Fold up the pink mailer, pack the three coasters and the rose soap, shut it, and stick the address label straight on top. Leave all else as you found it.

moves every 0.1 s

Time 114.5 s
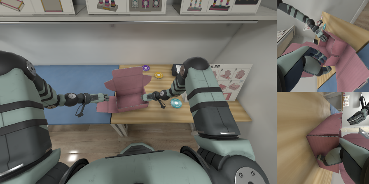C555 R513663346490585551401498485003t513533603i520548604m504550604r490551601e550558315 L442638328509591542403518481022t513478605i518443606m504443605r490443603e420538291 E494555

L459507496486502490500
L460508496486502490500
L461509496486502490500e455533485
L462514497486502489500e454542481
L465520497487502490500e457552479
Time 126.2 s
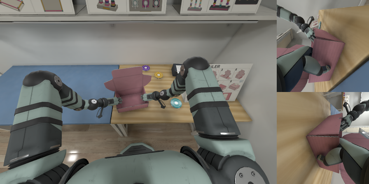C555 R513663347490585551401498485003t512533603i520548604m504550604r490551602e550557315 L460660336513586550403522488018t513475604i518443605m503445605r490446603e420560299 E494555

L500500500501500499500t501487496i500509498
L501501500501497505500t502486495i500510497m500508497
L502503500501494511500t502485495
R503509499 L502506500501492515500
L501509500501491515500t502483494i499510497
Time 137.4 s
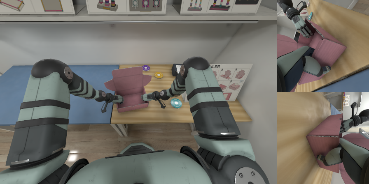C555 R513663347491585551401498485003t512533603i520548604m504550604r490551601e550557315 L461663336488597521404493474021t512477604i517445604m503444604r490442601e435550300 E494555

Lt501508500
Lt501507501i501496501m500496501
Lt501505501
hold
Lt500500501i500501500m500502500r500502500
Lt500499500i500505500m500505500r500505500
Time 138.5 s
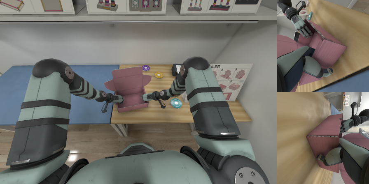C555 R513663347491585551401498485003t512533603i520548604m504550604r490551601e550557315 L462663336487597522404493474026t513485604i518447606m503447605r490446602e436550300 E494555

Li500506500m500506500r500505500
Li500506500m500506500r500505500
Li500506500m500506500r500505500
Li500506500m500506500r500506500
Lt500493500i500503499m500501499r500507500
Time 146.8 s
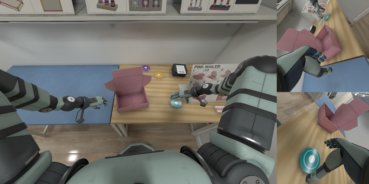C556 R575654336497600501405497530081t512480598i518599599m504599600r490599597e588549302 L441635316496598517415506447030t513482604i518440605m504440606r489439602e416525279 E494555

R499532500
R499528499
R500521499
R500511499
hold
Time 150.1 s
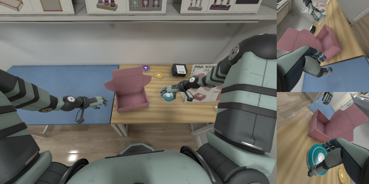C556 R548640338497600501405497530079t512491604i518581605m503583605r490581602e572534301 L441636316496599517415506447030t513482604i518440605m504440606r489439602e416525278 E494555

R447501502t501549499i499472499m501484499r500494501
R446501502t501550499r500493501
R446500502t501549499
R447500502t501547499r501494500
R447500502
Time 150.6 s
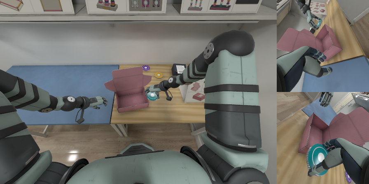C556 R520641339497600500405497530079t512491604i518581605m504583605r489580602e555533304 L441635316496598517415506447030t513482604i518440605m504440606r489439602e416525278 E494555

R447501502
R448501501t501549499
R455500501
R464499501t501547499
R477499500t501545500i499474499
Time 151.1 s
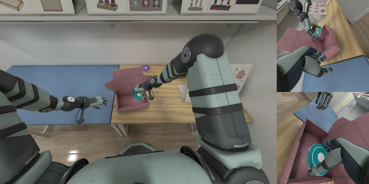C556 R498642340497600501405497530079t512491604i518581605m504583605r490581602e540535304 L441636316496598517415506447030t513482604i518440605m504440606r489439602e417525278 E494555

R490499499
Rt501548499i498472499
hold
Rt501549499i498471499r501493501
hold
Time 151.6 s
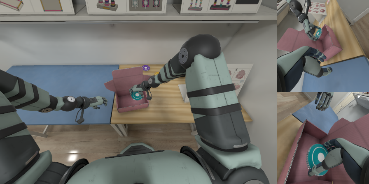C556 R495642340497600501405497530079t512491604i518581605m504583605r490581602e538535304 L441635316496598517415506447030t513482604i518440605m504440606r489439602e417525278 E494555

hold
R502500499
R503500499t501547500i499472499r501494500
hold
Rt501545500i499473499r501495500
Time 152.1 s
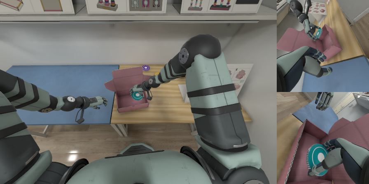C556 R496642340497600501405497530079t512491604i518581605m504583605r490580602e539536304 L441636316496598517415506447030t513482604i518440605m504440606r489439602e417525278 E494555

hold
R500501500
R500511503
R500524505
R500536505
R500541503
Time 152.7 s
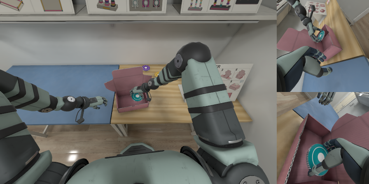C556 R496649342497600501405497530079t512491604i518581605m504583605r490581602e538544308 L441636316496598517415506447030t513482604i518440605m504440606r489439602e417525278 E494555

R501537500t501544500i499474499r501494501
R501529499
R501518498
R501512499t502546500i498473499
R501505499t502548499i498472498
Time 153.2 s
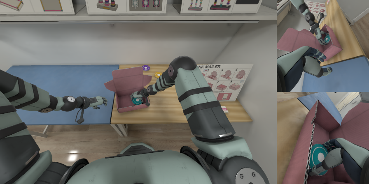C556 R496665342497600501405497530079t512491604i518581605m504583605r490581603e538556312 L441635316496598517415506447030t513482604i518440605m504440606r489439602e417525278 E494555

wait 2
R501502499t501537502i499478500m500488500r500496500
Rt500512503i500493501m500496500r500499500
Rt500499500i500501500m500501500r500501500
hold
Ri500501500m500501500r500501500
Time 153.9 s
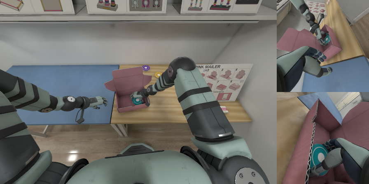C556 R496665343497600501405497530081t512488603i518583605m503584605r490581603e538557312 L441636316496598517415506447030t513482604i518440605m504440606r489439602e417525278 E494555

Rt500501500i500501500m500501500r500501500
Rt500497498i500503500m500503500r500503500
Rt499493496i500505500m500510499r500509499
Rt498490494i500511497m500514497r500512497
Rt500492495i500509496m500514496r500510497
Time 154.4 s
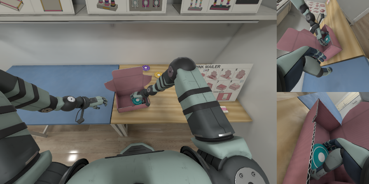C556 R496666342497600501405497530081t512482599i518590604m503593604r489590602e538557312 L441636316496598517415506447030t513482604i518440605m504440606r489439602e417525278 E494555

Rt501498498i500505497m500506497
Rt503502501m500499499r500503499
Rt501504502i500502498m500496500
Rt498504502i500503498m500497501
Rt500503502
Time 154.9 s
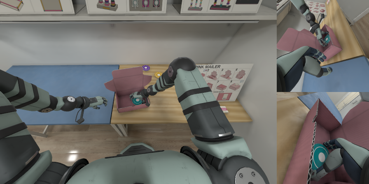C556 R496666342497600501405497530081t513482599i518592603m503596601r489596599e538557312 L441635316496598517415506447030t513482604i518440605m504440606r489439602e417525278 E494555

R500497499
R500488498500499501500t501501501
R500476497
R501463496501499500500
R502455494
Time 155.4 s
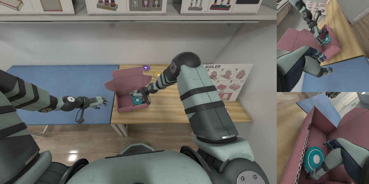C556 R496657341497600501404496529081t513484601i518592603m503596602r489596599e538549310 L441636316496598517415506447030t513482604i518440605m504440606r489439602e417525278 E494555

R507451494500500500500
R515454495499501501500
R531468500500503501500
R545485504500504500500
R554493507499505500500
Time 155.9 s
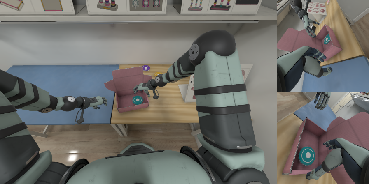C556 R507638341496600502405496532081t513484601i518592603m503596602r489596599e546533304 L441636316496598517415506447030t513482604i518440605m504440606r489439602e417525279 E494555

R555496507499505500500
R554496507500505500500
R553496507500505500500
R551496511500505500500
R549496517500505499500
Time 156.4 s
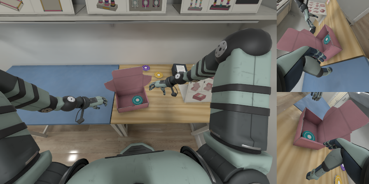C556 R534636346496600501409496541081t513484601i518592603m503596602r489596599e563532303 L441635316496598517415506447030t513482604i518440605m504440606r489439602e416525278 E494555

R543497527500505499500
R534498536500506500500
R523499544500506500500
R511499547500505500500
R495499545500505500500
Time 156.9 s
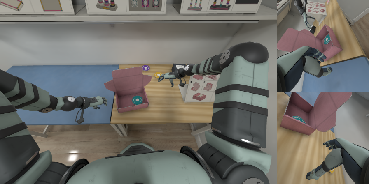C556 R550636366496600501413496549081t513484601i518592603m503596602r489596599e572542306 L441635316496598517415506447030t513482604i518440605m504440606r489439602e416525278 E494555

R481498538501506499500
R473498525501505499500
R473498512501503500500
R483499504501502500500
hold
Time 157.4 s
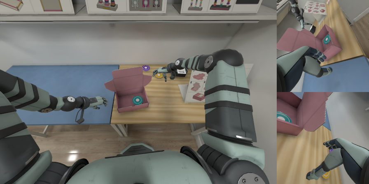C556 R540636378497600502417497555081t513484601i518592603m503596602r489596599e566548310 L441636316496598517415506447030t513482604i518440605m504440606r489439602e417525278 E494555

hold
hold
B503497503
B510487510
B519475520
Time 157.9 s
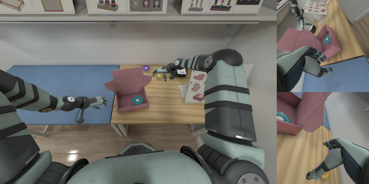C555 R540635379497600502417497556081t513484601i518592603m503596602r489596599e567548311 L441635316497598517415506447030t513482604i518440605m504440606r489439602e418525280 E494555

B528464528
B533460532
B532460531
B526467526
B517478517
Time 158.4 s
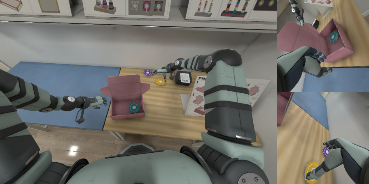C556 R539637378497600502417496556081t513484601i518592603m503596602r489596599e565548310 L440636315496599516415505447030t513482604i518440605m504440606r489439602e416525277 E494555

hold
R495495494
hold
hold
hold
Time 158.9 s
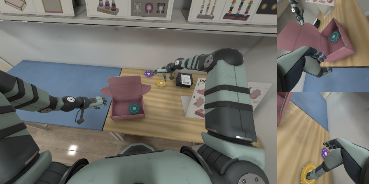C555 R540635379497600503417496556081t513484601i518592603m503596602r489596599e567548311 L441635316497598517415506447030t513482604i518440605m504440606r489439602e417525279 E494555

hold
hold
hold
hold
hold
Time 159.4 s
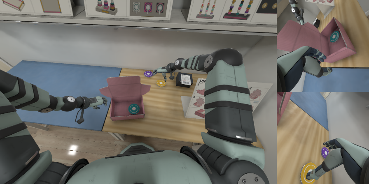C556 R539635378497600502417496556081t513484601i518592603m503596602r489596599e566548310 L441635316496598517415506447030t513482604i518440605m504440606r489439602e416525278 E494555

R506506505500507500500t500501500i500502498m500499500r500499500 L489498493499497499500
R512513511500515500500t500497499i500507496m500502499r500502498 L478497486498494499500
R514516512500519500500t500496498i500509495m500503498r500503497 L468497480497492498500
R514515512500519500500i500509495r500504498 L462496476497491498500
R514515512501519500500 L463496472497490498500
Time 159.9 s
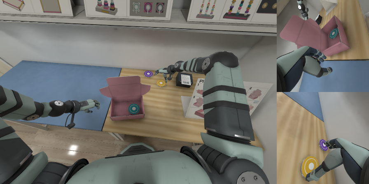C556 R544642383498600502433497574081t513481599i518596601m503598601r489598597e566551311 L429634308497599513422506438030t513482604i518440605m504440606r489439602e409523271 E494555

R514515512501519500500 L470496469497491498500
R514515512500518500500 L479497473497492498500
R513514511500516500500 L485497478498494498500
R508508507501510500500 L492498488
R503503502 L497499495499499500500
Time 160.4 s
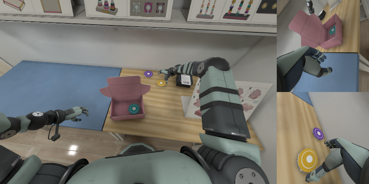C556 R551649389498600503455497589081t513481599i517597600m503598600r489599597e565557313 L418633297499600509430506429030t513482604i518440605m504440606r489439602e402522262 E494555

hold
hold
hold
hold
R500498498
hold
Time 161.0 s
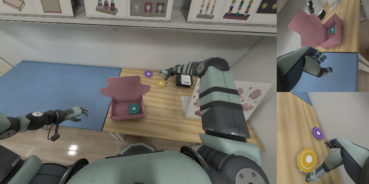C556 R551649390498600503457496590081t513481599i517597600m503599600r489599597e565557313 L418633297499600508430505429030t513482604i518440605m504440606r489439602e403522262 E494555

hold
hold
R499511498
R498523498
R498532498
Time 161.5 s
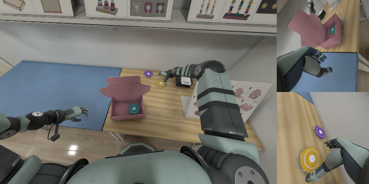C556 R550655390499600503456496590081t513481599i517597600m503599600r489599597e565560313 L418633297499600508430505429030t513482604i518440605m504440606r489439602e403522262 E494555

R498533499500500500500
R499528498
R500520498
R500511499
hold
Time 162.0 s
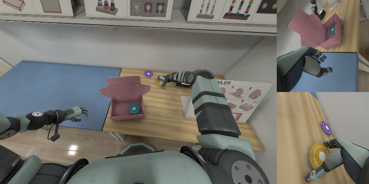C556 R550667389499600503457497590081t513481599i517597600m503599600r489599597e564572314 L418633297499600508430505429030t513482604i518440605m504440606r489439602e403522262 E494555

hold
hold
Rt500504502i500489505m500496502r500495503
Rt500508504i500487505m500493504r500492505
Rt500511505m500490505r500489504
Rt500510504i501500500m500489503r500488503
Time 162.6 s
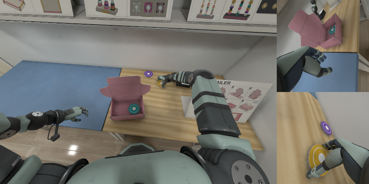C556 R550666390499600503457496590081t513488602i517584606m503591604r489590602e564572315 L418633297499600508430505429030t513482604i518440605m504440606r489439602e403522262 E494555

Rt500508503i500504499m500488502r500489501
Rt500506501i500498500m500499500r500495500
Rt500523503i499486503m500498501
Rt501540500i499476503m500492501r500496501
Rt501543498i499475502m500488501r500494501
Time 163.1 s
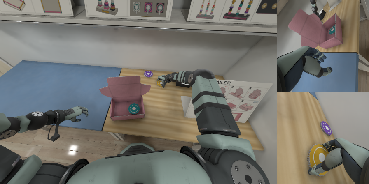C556 R550666390499600503457497590078t513494604i518583606m503586606r489584602e564572315 L418633297499600508430505429030t513482604i518440605m504440606r489439602e403522262 E494555

Rt501544498i499473501m500482500r501491501
Rt501547498i499470498
hold
Rt501549498i499473498m501485499
R501492498i499474499 L501499499
R501478498t501548498i499475499m501486499
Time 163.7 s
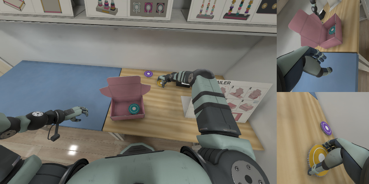C556 R550666390499600503457497590078t513492604i518581606m503584606r489582602e564571315 L418633297499600508430505429030t513482604i518440605m504440606r489439602e403522262 E494555

R501462499t500547499
R501450498
R499448491500499500500t500545499i499475500m501486500
R497454479500497500500t500544499i499476500m501487500
R495468465500494500500t500545499i499475500
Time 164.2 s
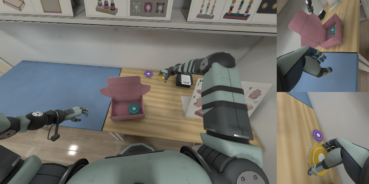C556 R549643386499600503455496589078t513493604i518581605m503584605r489582602e565549310 L418633297499600508430505429030t513482604i518440605m504440606r489439602e403521262 E494555

R493484454500492500500
R492494448499492500500t499544499
R492498447499491500500
R492498447500491501500
R492499447500491501500t499543500i498476500
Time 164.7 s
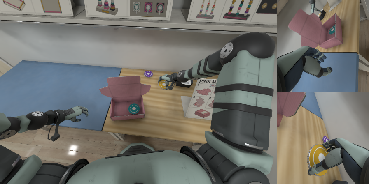C556 R545639360498600503442496581078t513493604i518581605m504584605r489582602e567533302 L418633297499600508430505429030t513482604i518440605m504440606r489439602e403522262 E494555

R492499446499491500500
R492498446499490500500
R489498448500490500500e507489490
R484499450500490500500t500544499i499475500e505492492
R474501457500489500500t500546499i499474500m500486500e495496498
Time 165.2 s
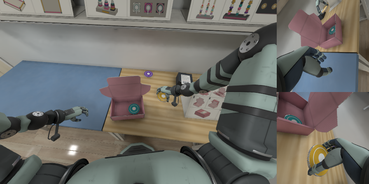C556 R540638333498600503429496570078t513492604i518581605m504584605r489582602e570526297 L418633297499600508430505429030t513482604i518440605m504440606r489439602e403522262 E494555

R462502468499489500500
R452502480499489500500
R448503489499490500500t499544499r502493501
R447503494500491500500
R447503495500491501500
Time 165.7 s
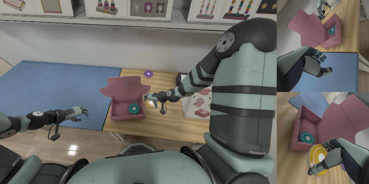C556 R516640323498600502417497555078t513493604i518581605m503584605r490582602e554527300 L418633297499600508430505429030t513482604i518440605m504440606r489439602e403522262 E494555

R448502495500491501500
R449502494500491500500
R454502495500492500500
R464502496500494500500
R477501498501496501500t500543500i498474500r501493501
